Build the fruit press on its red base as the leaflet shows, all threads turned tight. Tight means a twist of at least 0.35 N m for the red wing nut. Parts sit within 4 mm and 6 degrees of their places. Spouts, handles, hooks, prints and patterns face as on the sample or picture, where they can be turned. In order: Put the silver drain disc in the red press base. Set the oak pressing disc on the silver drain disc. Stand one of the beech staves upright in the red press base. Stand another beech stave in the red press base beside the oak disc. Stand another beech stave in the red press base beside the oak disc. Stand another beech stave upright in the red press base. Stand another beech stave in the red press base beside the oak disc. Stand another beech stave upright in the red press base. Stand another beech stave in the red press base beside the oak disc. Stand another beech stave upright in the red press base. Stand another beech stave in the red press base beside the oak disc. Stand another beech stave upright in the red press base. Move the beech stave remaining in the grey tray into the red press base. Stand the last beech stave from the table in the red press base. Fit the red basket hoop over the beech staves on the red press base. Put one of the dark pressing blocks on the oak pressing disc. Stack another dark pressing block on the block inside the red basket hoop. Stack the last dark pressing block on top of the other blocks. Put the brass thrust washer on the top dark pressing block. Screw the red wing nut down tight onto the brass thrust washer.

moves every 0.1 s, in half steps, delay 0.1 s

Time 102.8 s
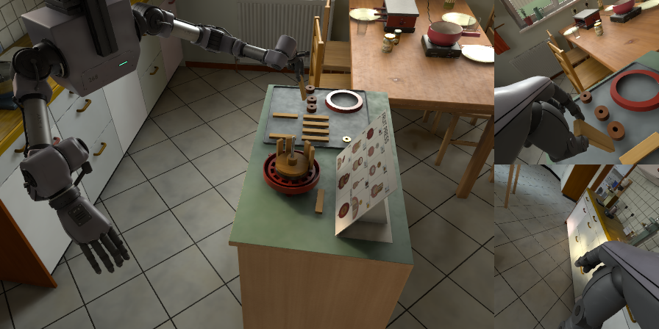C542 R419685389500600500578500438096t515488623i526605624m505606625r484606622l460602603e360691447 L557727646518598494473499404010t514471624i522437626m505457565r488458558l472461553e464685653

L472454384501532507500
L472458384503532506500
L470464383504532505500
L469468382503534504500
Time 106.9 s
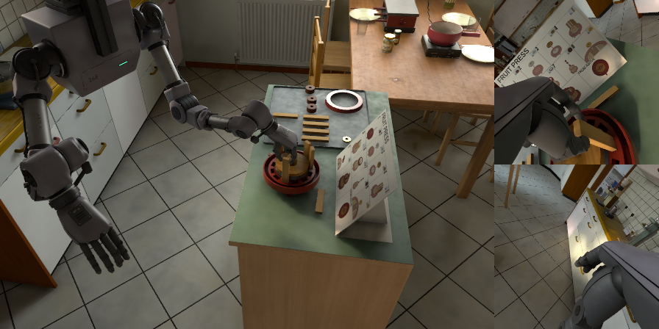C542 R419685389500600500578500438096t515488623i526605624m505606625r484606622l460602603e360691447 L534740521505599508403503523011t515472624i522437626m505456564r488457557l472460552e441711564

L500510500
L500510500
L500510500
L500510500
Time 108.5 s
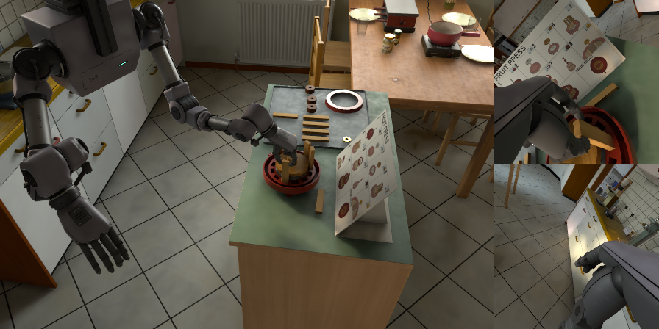C542 R419685389500600500578500438096t515488623i526605624m505606625r484606622l460602603e360691447 L534741521505600508403503523014t514474624i522435626m505456564r488457557l472460552e441712565

L486432542494462503500i500494500m500501505r500502504l500502503
L472446571492450502500t500503500m500501507r500501505l501502505
L459468596490442501500i500498500m500501507r500501505l501502506
L454496609490440501500m500500506r500501505
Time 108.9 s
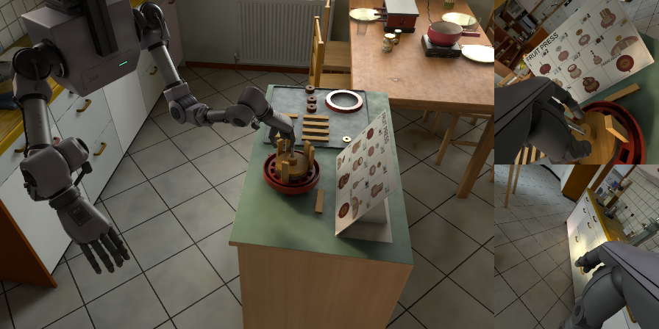C542 R419685389500600500578500438096t515488623i526605624m505606625r484606622l460602603e360691447 L530729532502600503400503494020t514478624i523429626m505457569r488458561l473462556e440712565

L455516615490438501500l500500503
L463536614491438500500r500501503
L469550611489438499500t501499500l500500501
L478558607490440497500m500500501
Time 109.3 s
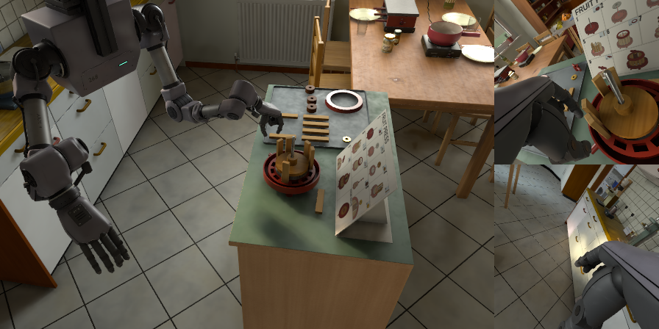C542 R419685389500600500578500438096t515488623i526605624m505606625r484606622l460602603e360691447 L521733555503600496412500452020t514478624i523429626m505457573r489460565l473462559e434719578

L485566606491438495500
L492572603491438495500
L498574599492440493500
L505576594493440492500
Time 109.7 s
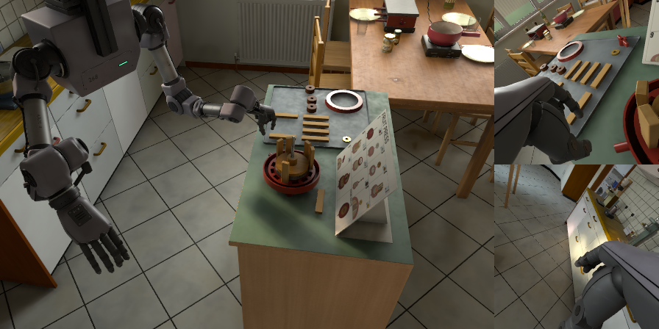C542 R419685389500600500578500438096t515488623i526605624m505606625r484606622l460602603e360691447 L519747577509599491442498419020t515478624i523429626m505457574r489460566l473462560e431723596

L509578592495440493500
L514576587496440491500
L518572580497444489500
L517560564498454492500
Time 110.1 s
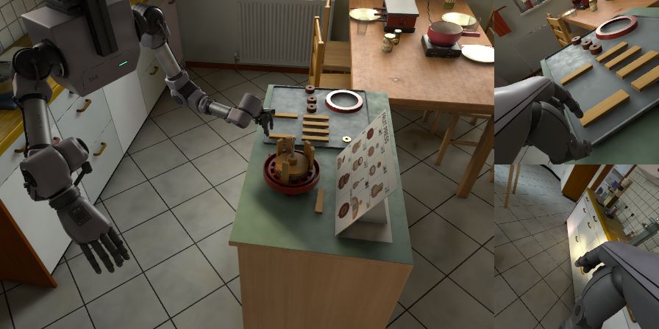C542 R419685389500600500578500438096t515488623i526605624m505606625r484606622l460602603e360691447 L521764596519598493482497402020t515478624i523429626m505457574r489460566l473462560e433722610

L513542543498468495500
L507522524499482497500
hold
L500500500
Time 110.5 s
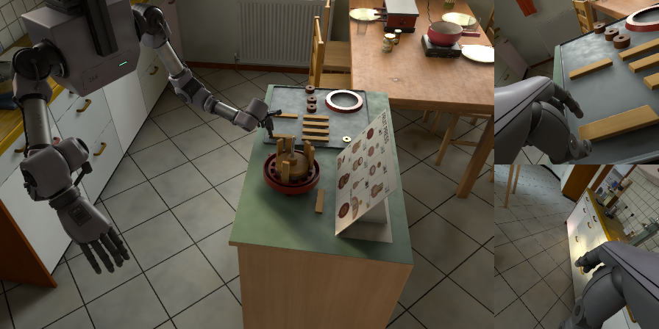C542 R419685389500600500578500438096t515488623i526605624m505606625r484606622l460602603e360691447 L524772605524597497502496400020t515478624i523429626m505457574r489460566l473462560e438721613

hold
hold
hold
L501500498
hold
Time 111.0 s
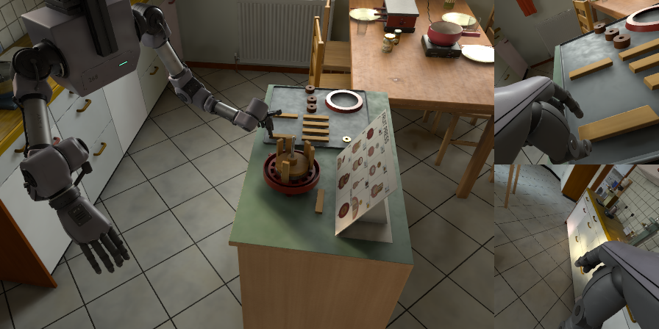C542 R419685389500600500578500438096t515488623i526605624m505606625r484606622l460602603e360691447 L524772604524597497502496400020t515478624i523429626m505457574r489460566l473462560e438721613

L501500498
hold
hold
hold
L498516499t500498500i500504500
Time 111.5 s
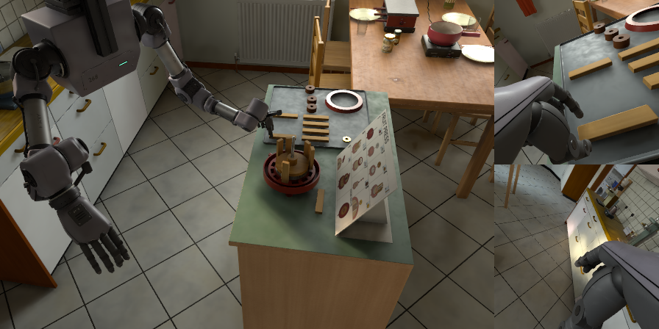C542 R419685389500600500578500438096t515488623i526605624m505606625r484606622l460602603e360691447 L524772604524597497502496400020t515478624i523429626m505457574r489460566l473462560e438721613

L496530498t500495500i500506500
L496526500498498499500i500506500
L500512500t500495500i500507500
L502506501501500498500t500496500i500507500
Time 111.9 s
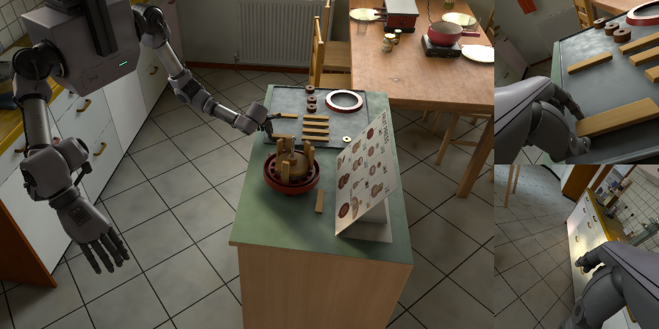C542 R419685389500600500578500438096t515488623i526605624m505606625r484606622l460602603e360691447 L523776604524597496503496400013t515474624i522435626m505457574r489460566l473462560e437721612

L500508500t500499499i500502499
Lt501497499i500503499m500500498r500500499l500500499
L499506497r500500498l500500498
L504480497m500500497
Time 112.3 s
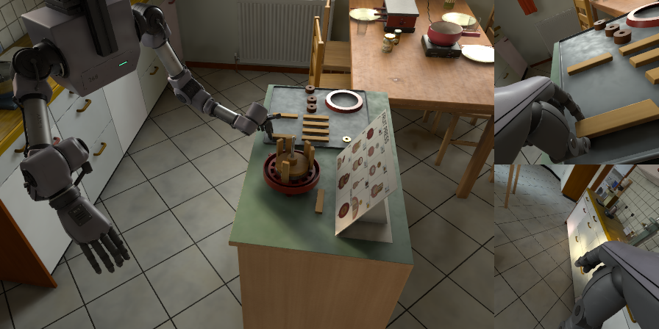C542 R419685389500600500578500438096t515488623i526605624m505606625r484606622l460602603e360691447 L524776604525597497502497400013t515474624i522436626m505457573r489460565l473462559e437721611

L512452495r500500498l500500498
L530426496
L544416495
L559422492
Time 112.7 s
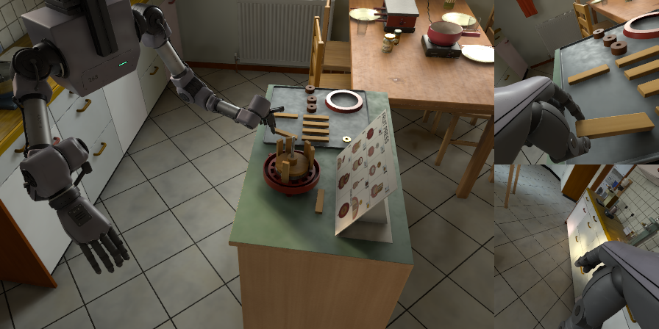C542 R419685389500600500578500438096t515488623i526605624m505606625r484606622l460602603e360691447 L528765603525597497502496400012t515474624i522436626m505457571r489460563l473462557e440720612

L572434489
L585452487
L589464487
L572468489
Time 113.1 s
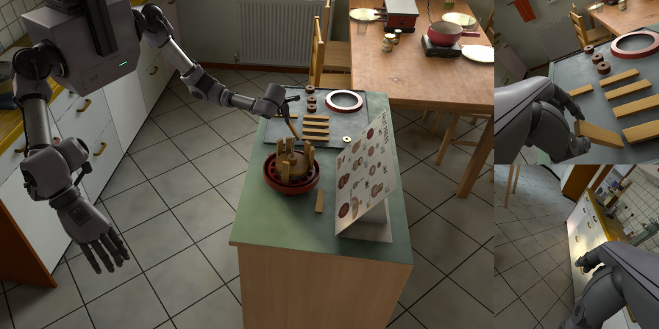C542 R419685389500600500578500438096t515488623i526605624m505606625r484606622l460602603e360691447 L543752601524597497502496400012t515474624i522436626m505457571r489460563l473462557e454714607

L549468493500500500500
L522480498
hold
hold
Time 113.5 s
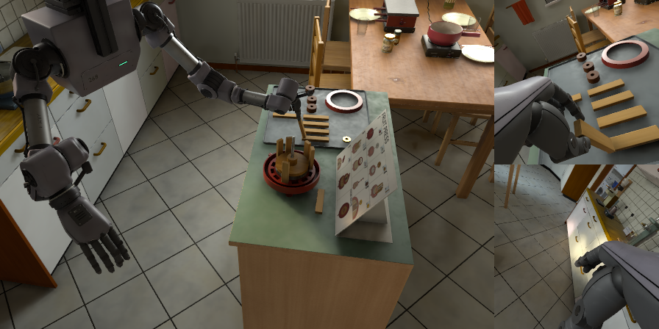C542 R419685389500600500578500438096t515488623i526605624m505606625r484606622l460602603e360691447 L553747600524597497502496400012t515474624i522436626m505457571r489460563l473462557e464708601

hold
L500482475501510503500t500495499i500504498m500500499r500500499
L502460451502522505500t500493499i499506498m500500497r500499498l500499498
L507434429502532508500t500492498i499508497r500500497
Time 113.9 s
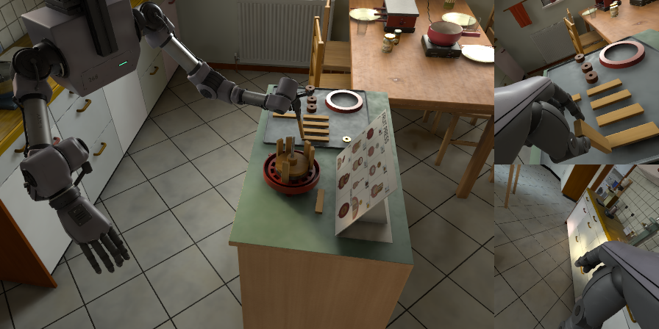C542 R419685389500600500578500438096t515488623i526605624m505606625r484606622l460602603e360691447 L552744597522597496497496400012t515474624i522437626m505457571r489460562l473462557e464708600

L512416420504540509500i500507498m500500497r500500497l500500498
L516406413506542510500m500500497r500499497l500499498
L515404410506544510500t502493499
L513412406506544510500
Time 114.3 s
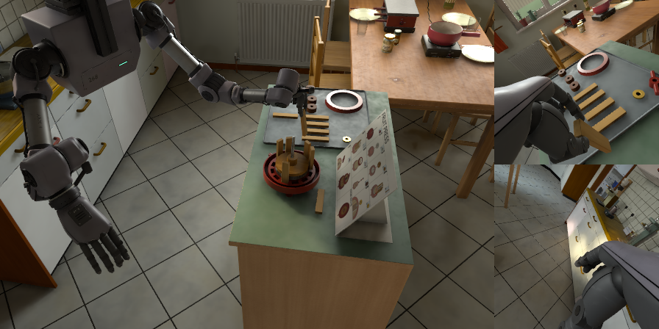C542 R419685389500600500578500438096t515488623i526605624m505606625r484606622l460602603e360691447 L555727579514599494469499405011t514473624i522437625m505457567r488459559l473461554e467704589

L506422398509544509500m500499498r500499499l500500499
L495444388510544508500
L485468378510544508500
L475498375510544508500
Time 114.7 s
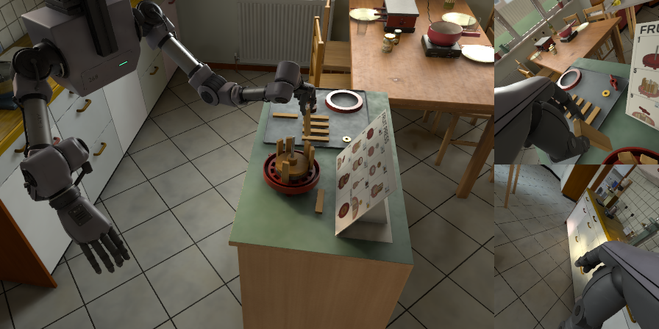C542 R419685389500600500578500438096t515488623i526605624m505606625r484606622l460602603e360691447 L554712557506600497440501420012t515473624i522437625m505456564r488457557l473461553e469697572

L471520374509546505500
L469544382509546505500t502492498l500499499
L469562390511544504500t502490498i499509498r500500499
L471580402510544503500t502489497i499510497m500499499l500499499
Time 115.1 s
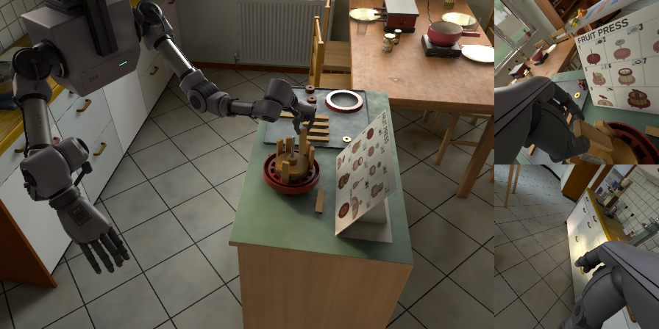C542 R419685389500600500578500438096t515488623i526605624m505606625r484606622l460602603e360691447 L548717531501600504417503444012t515473624i522437625m505456564r488457557l472460552e461694557

L476590419510542503500t502488497i499512496
L486584451508534502500t502486496i499514495l500500499
L494566478504524500500t502485496i499515495m500500499r500500499
L499538497501512498500
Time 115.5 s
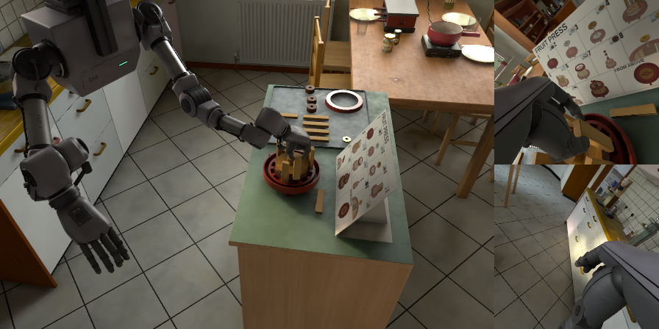C542 R419685389500600500578500438096t515488623i526605624m505606625r484606622l460602603e360691447 L544734517501599511405504470011t515472624i522437625m505455563r488457556l472460551e454695551

L500516500t503487497i499513496
Lt503492498i499508497
Lt503494499i500507498
Lm500500501r500500501l500500501
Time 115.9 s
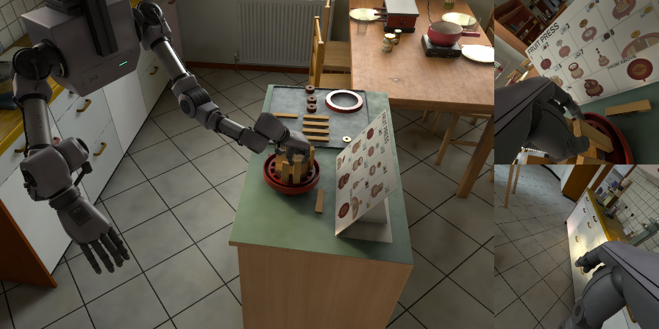C542 R419685389500600500578500438096t515488623i526605624m505606625r484606622l460602603e360691447 L544738516502599511404505473011t515472624i522437626m505455563r488457556l472460551e453697552

hold
L501500503t501493498
hold
hold
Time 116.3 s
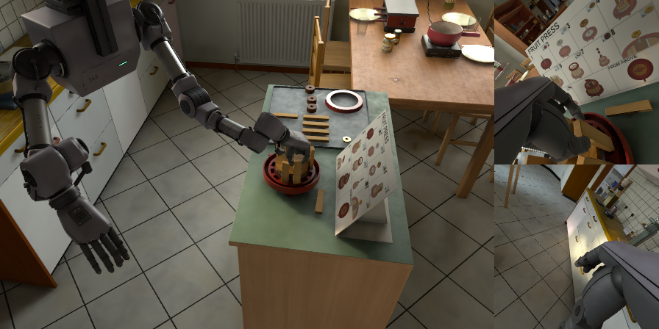C542 R419685389500600500578500438096t515488623i526605624m505606625r484606622l460602603e360691447 L544738517502599511404505473012t516473624i522437626m505455564r488457557l472460552e453697553

hold
L501500498505498503500
L501502498510496503500
L501500498508496502500
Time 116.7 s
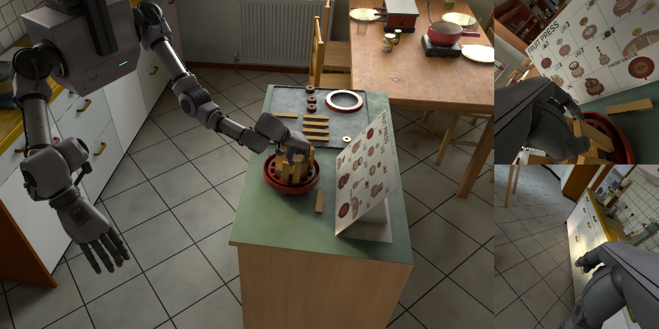C542 R419685389500600500578500438096t515488623i526605624m505606625r484606622l460602603e360691447 L544738517501599513404505472012t515473624i522437626m505455564r488457557l472460552e454696552

hold
hold
hold
L500502500
L500506500
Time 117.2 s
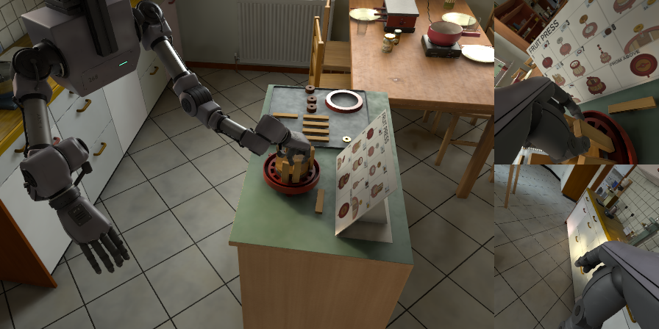C542 R419685389500600500578500438096t515488623i526605624m505606625r484606622l460602603e360691447 L544738517500599516405505471012t515473624i522437626m505455564r488457557l472460552e455694551

L500510500
L500510500
L499510502
L500510504
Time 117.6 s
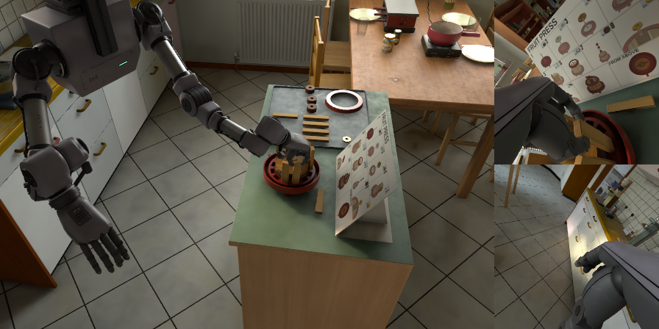C542 R419685389500600500578500438096t515488623i526605624m505606625r484606622l460602603e360691447 L544740517500599516405505471012t515473624i522437626m505455564r488457557l472460552e455694551

L500510504
L500510504
L500512504
L500512504
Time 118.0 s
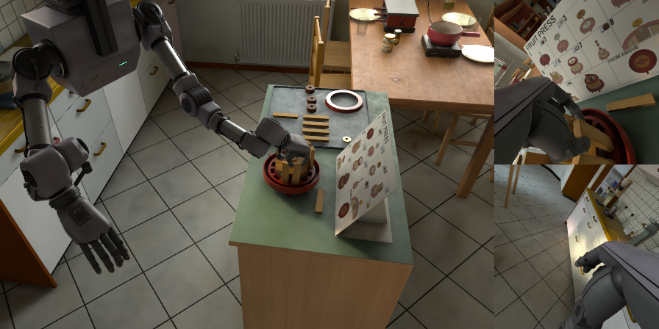C542 R419685389500600500578500438096t515488623i526605624m505606625r484606622l460602603e360691447 L544742518500599516405505471012t515473624i522437626m505455564r488457557l472460552e454695552

L500508504
hold
hold
hold
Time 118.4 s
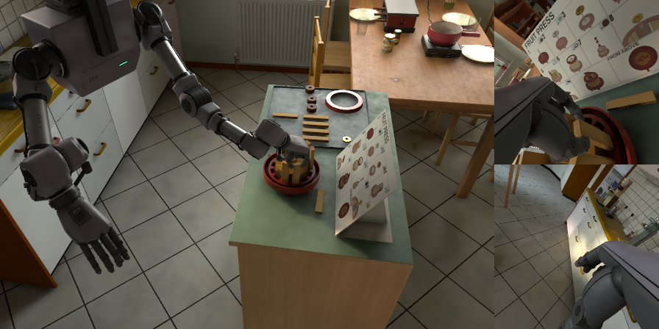C542 R419685389500600500578500438096t515488623i526605624m505606625r484606622l460602603e360691447 L544744518500599516405505471012t515473624i522437626m505455564r488457557l472460552e454696552

L500502500t501497499i500503499
Lt499500500i500501500
Lt500501500i500499500
L500496500i500499500
L500478500t500501500i500499500
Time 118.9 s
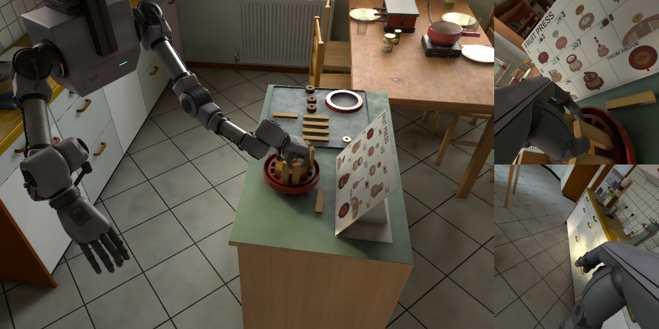C542 R419685389500600500578500438096t515488623i526605624m505606625r484606622l460602603e360691447 L544744518500599516405505471014t515474624i522436626m505455564r488457557l472460552e454696552

L502456501500498500500t500501500i500499500
L510434515497490501500t500504500i500496500
L520424534494480499500i500494500m500501503r500501503l500501502
L532434566492472498500t500502500m500501506r500501505l500501504
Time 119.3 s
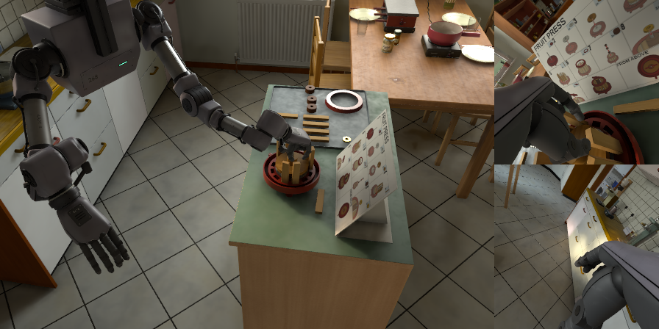C542 R419685389500600500578500438096t515488623i526605624m505606625r484606622l460602603e360691447 L545734520500599514406504466018t515477624i522433626m505455564r488457557l472460552e455695552

L540450593491468500500m500502507r500501505l500501505
L539478615492468498500m500500506r500501505l500501504
L529502618492470498500m500500505r500501505l500501504
L513522621490468497500
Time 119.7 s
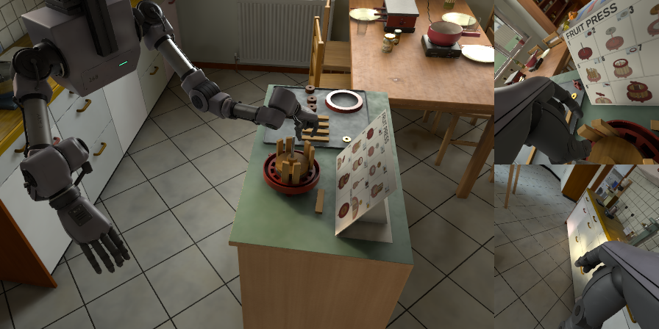C542 R419685389500600500578500438096t515488623i526605624m505606625r484606622l460602603e360691447 L553725540499600507416503446020t515478624i523429626m505457571r489459563l473462557e462696560

L502532622491468495500
L488542617493468496500m500500501
L482548616494468494500
L477550613494468494500
